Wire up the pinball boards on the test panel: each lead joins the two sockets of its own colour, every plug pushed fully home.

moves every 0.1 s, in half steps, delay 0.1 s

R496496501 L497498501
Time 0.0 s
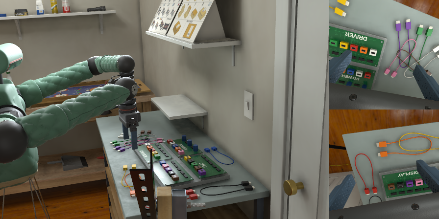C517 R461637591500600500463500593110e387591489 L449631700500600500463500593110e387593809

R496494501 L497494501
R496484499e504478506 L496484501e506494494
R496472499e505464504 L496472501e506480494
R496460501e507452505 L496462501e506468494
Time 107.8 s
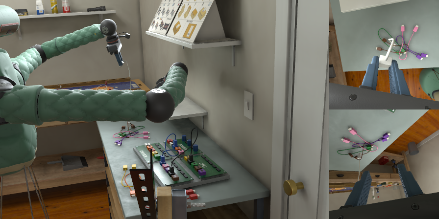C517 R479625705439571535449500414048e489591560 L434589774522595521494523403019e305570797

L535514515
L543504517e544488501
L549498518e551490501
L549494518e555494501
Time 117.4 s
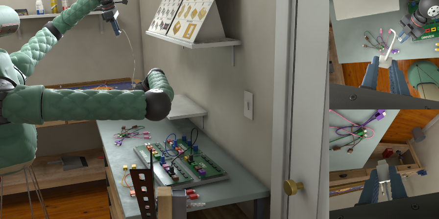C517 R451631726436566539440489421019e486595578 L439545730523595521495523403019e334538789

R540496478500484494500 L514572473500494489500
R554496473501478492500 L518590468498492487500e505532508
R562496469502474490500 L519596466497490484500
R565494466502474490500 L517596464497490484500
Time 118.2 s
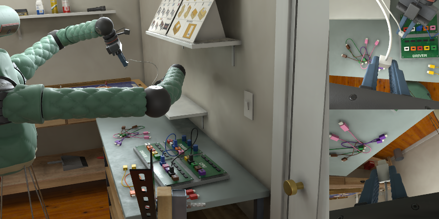C517 R477631714433573516472496404019e486591581 L448586717540589522512519403019e338552792

R565496466501472496500 L517596464497492484500e531542503
R563498465501472496500 L519596464495492483500e533544501
R558504468501472498500 L519598464495492483500e536544500
R550516473501472498500 L517600464495492483500
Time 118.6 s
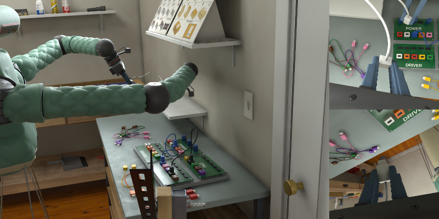C517 R492631707433574503493497400019e484589586 L453608710549584523521514403019e345559793

R538536478500472500500 L518600462497492484500
R526552482502472501500 L519596464497494484500e546556495
R519562483501472503500 L518596468495494483500e541554493
R514568486501472503500 L515600469495492483500e541558493
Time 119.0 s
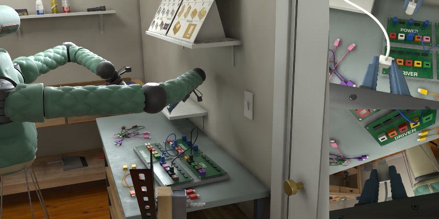C517 R498640704433573491512498401019e482592592 L457628704556579523526509404019e352568792

R509572486501472503500e468524578 L512598472495492485500e535566491
R509570488501476503500e465518573 L513596477495494485500e533568491
R506570489501484503500e465530568 L513598481497496486500e531570492
R501566492501490503500 L517592487497496490500e525564490
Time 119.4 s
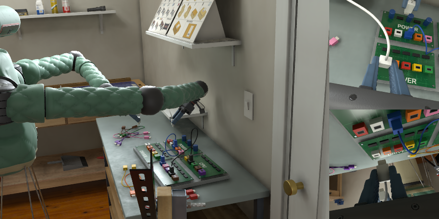C517 R501658702433571478531500405019e477597603 L460653698564573524533502406019e362584789

R495564490 L521590495498498495500e521558488
R490560492500498500500 L525580502e519542490
R491544495 L528558506
R491528495 L523534506
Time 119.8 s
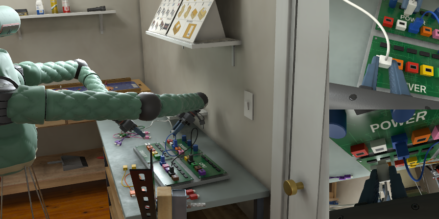C517 R500672701433570476534500406019e475604605 L466671699566571523534500406019e366594787

R494514494 L516518504
R494506494 L510506502
hold
R497498497
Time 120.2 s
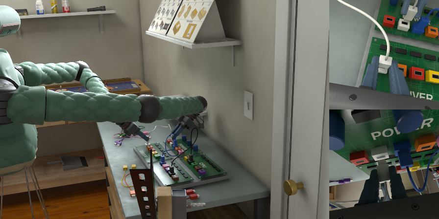C517 R500674700433571476534500406019e475606605 L469674700566572523534500406019e367595787

hold
hold
hold
hold
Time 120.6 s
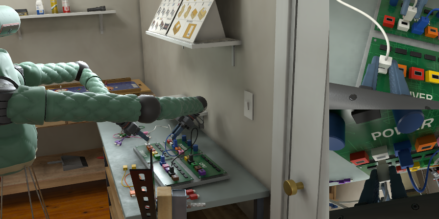C517 R500674701433571476534500406019e475606605 L469674700566572523534500406019e367595787

hold
hold
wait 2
R497498497 L498498499
R495500496499500502500 L496500499
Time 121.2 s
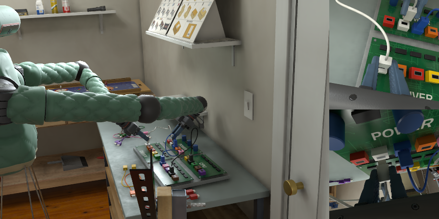C517 R500674701433571476534500406019e475606605 L469674700566572523534500406019e367595787

R495502496 L496504499501498498500
R495504496499498502500 L497506497
R496508494 L499508497
R496508494 L499508497
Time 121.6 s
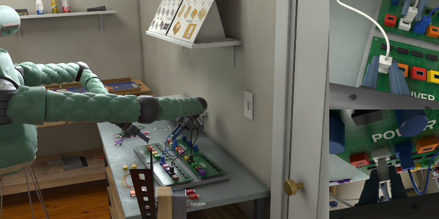C517 R499676701432569475534500406019e474607606 L469676700566571524534500406019e367597786

R497506497 L497508497
R495508496 L499508497
hold
hold
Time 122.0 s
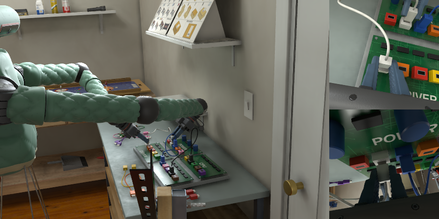C517 R499677701432569475534500406019e473607607 L469677700567570524534500406019e367598786

hold
hold
hold
R495506496 L499508497
R495510496 L499512497
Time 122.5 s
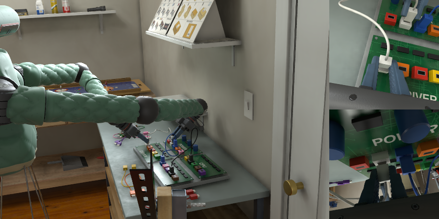C517 R499677701432569475534500406019e473608607 L469677700567570524534500406019e367598786

R495516496 L498518499e508502496
R495522496 L498522499e508502496
R495526496 L499524497e506512496
R495524496 L499522497e503512499
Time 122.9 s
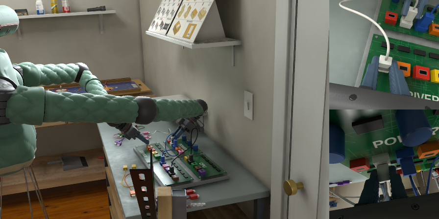C517 R499678701432569475534500406019e472609609 L469678700567570525534500406019e367598786

R495520496
R495518496 L499520497
R495510496 L499510497
R495500496 L498502499
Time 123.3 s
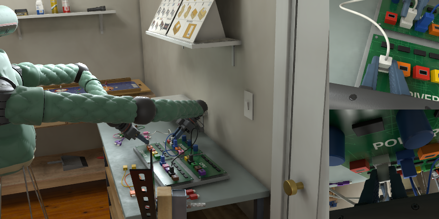C517 R499678701432569475534500406019e471609610 L469678700568569525535500406019e367599786

R495498496 L499498497
hold
L497498497
hold
